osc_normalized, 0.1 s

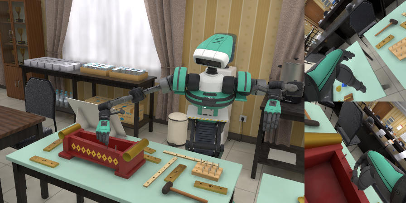R 564 -540 153, 10 4 -99, 96 27 11, 0, tips 18 36 106, 19 53 108, 7 44 64, -10 42 57, -21 41 52. L 437 300 320, 0 0 -100, -97 24 0, 96, tips 15 12 123, 21 -106 124, 4 -106 125, -13 -107 122, -28 -104 102. Base. Camera 1902 -36 867, -94 -18 -30, -20 98 4

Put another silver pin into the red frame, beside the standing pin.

[-0.002, 0.000, -0.010, 0.000, 0.000, 0.000, 1.00, 0.000, 0.000, 0.000, 0.000, 0.000, 0.000, 0.000, 0.000, 0.000, 0.000, 0.000, 0.000, 0.000, 0.000, 0.000, 0.000, 0.000, 0.000, 0.000, 0.000, 0.000, -1.00, 0.000, 0.000, 0.000, 0.000, 0.000, 0.000, 0.000, 0.000, 0.000, 0.000, 0.000, 0.000, 0.000, 0.000, 0.000, 0.000, 0.000, 0.000]
